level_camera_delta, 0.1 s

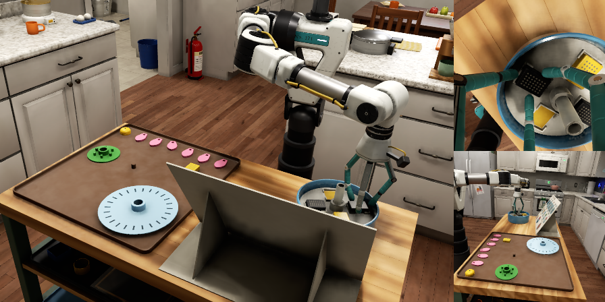R 382 657 896, 1 100 0, -100 1 -6, 43, tips 0 -26 198, 25 14 199, -25 14 199. Base. Camera 728, 3 50 87, 100 -5 0

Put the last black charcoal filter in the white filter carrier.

R501469500500500500504t500494501i500500500m500500500
